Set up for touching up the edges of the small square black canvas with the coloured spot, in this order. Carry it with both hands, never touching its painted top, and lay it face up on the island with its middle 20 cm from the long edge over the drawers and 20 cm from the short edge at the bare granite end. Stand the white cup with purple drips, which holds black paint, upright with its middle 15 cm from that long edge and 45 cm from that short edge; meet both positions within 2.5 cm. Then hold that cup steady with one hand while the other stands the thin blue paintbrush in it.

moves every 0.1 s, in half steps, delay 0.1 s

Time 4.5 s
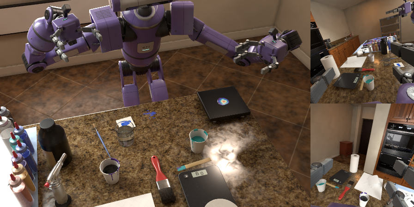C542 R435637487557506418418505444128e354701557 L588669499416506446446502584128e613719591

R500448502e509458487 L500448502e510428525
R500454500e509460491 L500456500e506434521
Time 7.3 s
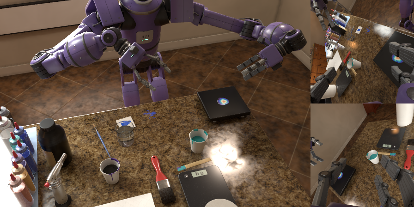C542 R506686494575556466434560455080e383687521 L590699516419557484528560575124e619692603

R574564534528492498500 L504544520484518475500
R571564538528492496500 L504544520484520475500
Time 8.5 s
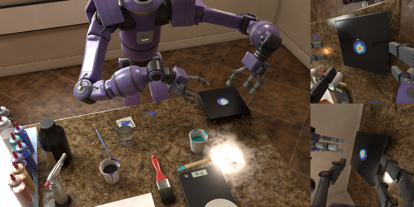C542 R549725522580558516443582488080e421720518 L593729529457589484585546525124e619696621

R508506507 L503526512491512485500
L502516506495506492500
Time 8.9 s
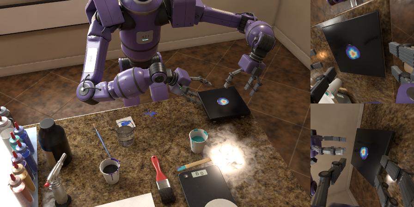C542 R550726523580557516444582488080e422721519 L593732531463591482590541518124e619696624

hold
R500504500 L500502500
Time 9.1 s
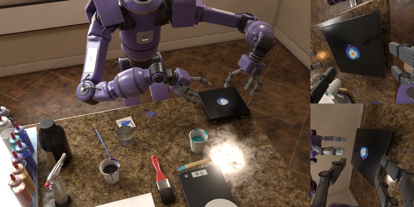C542 R550726523580557516444582488080e422721519 L593732531463591482590540518124e619696624

R502518500 L498516500
R506534502 L496534502
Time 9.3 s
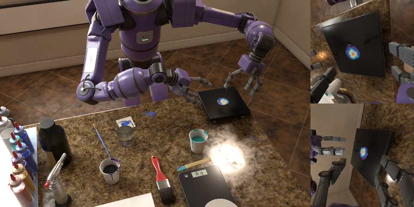C542 R550727523580557516444582488080e422722519 L593734531463591482590540518124e619697624

R508546505 L494548502
R508550505500502500500 L494552502500502500500
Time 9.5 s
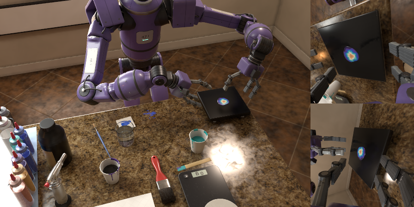C542 R551732523580557516444582488080e422724521 L592739531462591482590541518124e618699625

R508548505 L494548502
R508540505 L492540501
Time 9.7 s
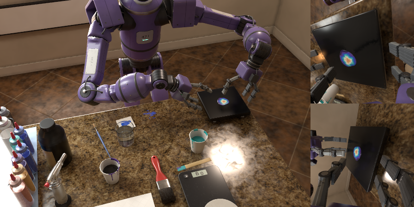C542 R552738524581557516444582489080e422727523 L592745531462591482590541517124e617702625

R508526503e502504506 L490526499
R508512501 L488512497
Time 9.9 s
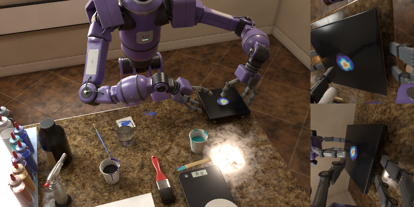C542 R553741524581557516444582489080e422728524 L590748531462591482590541517124e617703626

R510502501 L486502497
R512502503 L486502497
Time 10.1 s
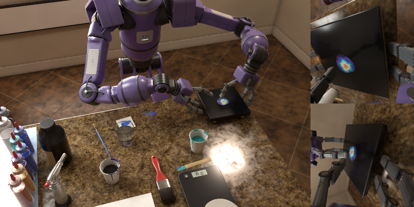C542 R554742524581557516444582489080e423728524 L589748531462591482590541517124e616703625

R514500503 L486500497
R512500503 L486500497
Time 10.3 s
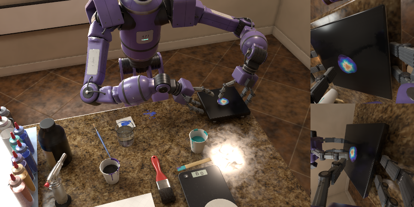C542 R555742524581557516444582489080e424728524 L587748531463591482590540518124e616704625

R506500500 L490500499
R504496500 L492496499
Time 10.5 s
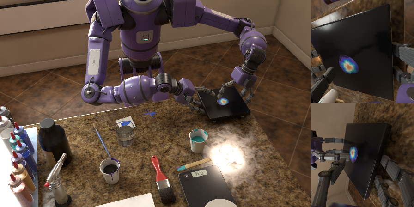C542 R556742524580558516443582489081e425728524 L587748530463591482590540518125e616704625

R504482500 L496482500
R504466500 L496468500
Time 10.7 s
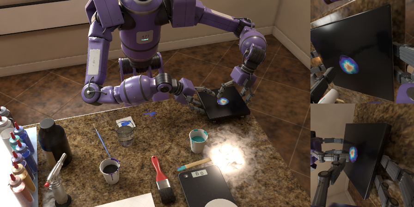C542 R556741524580558515443581489081e425727523 L587747530463591482590540518125e617703624

R504458500 L496460500e504490494
R504460502 L496462500
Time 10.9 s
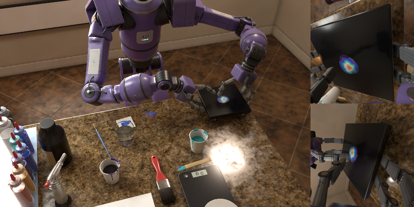C542 R556736524580558515443581489081e426726522 L587743530463591482590540518125e617702624

R504474502 L496476500
hold
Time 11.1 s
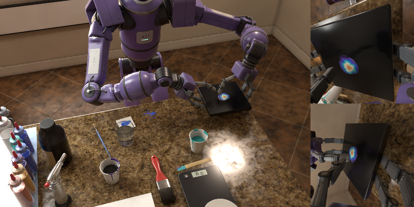C542 R556733524580558515443581489081e427724521 L587740530463591482590540518125e618701623

L496498500
hold
R502498498 L494498498
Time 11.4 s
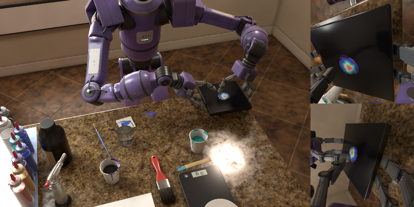C542 R556733524580558515443581489081e427724520 L587740530463591482590540518125e618701623

R491498487502504498500 L485500483500504502500
R480498472502508498500 L475500464500508502500
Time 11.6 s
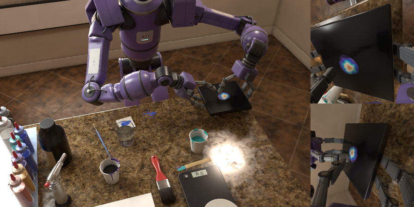C542 R555733524580558515443581489081e426724520 L586739530463591482590540517125e618701621

R467498457500512498500 L462500443500512502500
R458498447500514496500 L453498430500516500500
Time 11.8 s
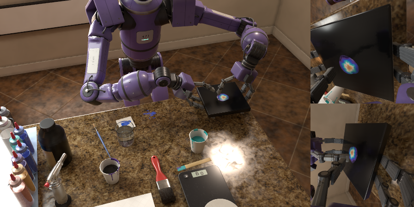C542 R552733520580558513442581491081e422724521 L583740525462591484590540514125e617702614

R456498442500516496500 L450498426498516500500
R458500445500516498500 L451502428498514502500
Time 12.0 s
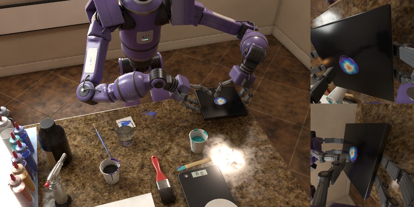C542 R547733514581558508442581495081e417724522 L579740517461591486591540509125e616703604

R469512457500512498500 L462514445500512502500
R480526472500508498500 L475526464500508502500
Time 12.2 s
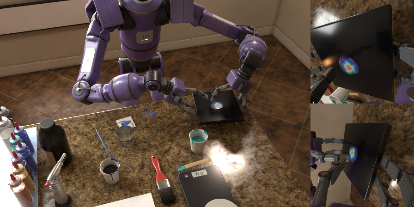C542 R543734508581558503442581498081e413723523 L574740510460591488591540504125e614705596

R493530487 L485530483498504502500
R500528496 L492528495
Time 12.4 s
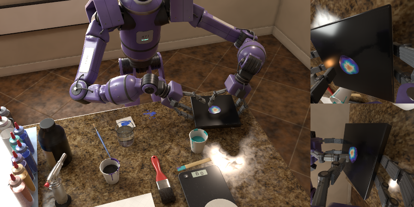C542 R541737506581558502442581499081e412725525 L572744507460591489591541502125e612707594

R502522500 L496524500
R502516500 L496520500
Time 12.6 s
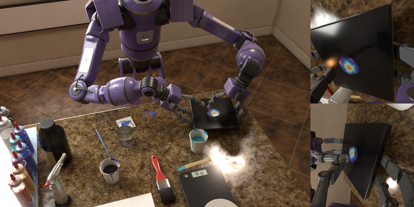C542 R541740506581558502442581499081e411726526 L572746506460591489591541502125e612708594

R504510500
hold
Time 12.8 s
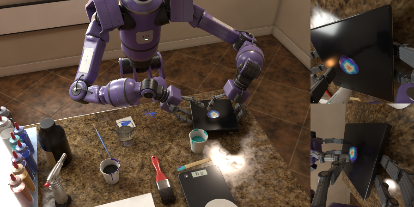C542 R540742506581558501442581499081e411726526 L572748506460591489591541502125e612708595

L498500502
hold
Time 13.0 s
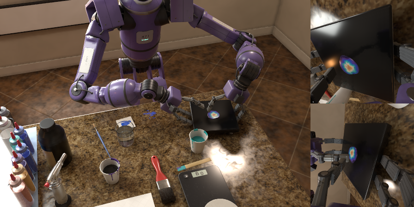C542 R541742506581558501442581499081e411726526 L572748506460591489591541502125e612708595

hold
R490494501e486494501 L510498501e498504500
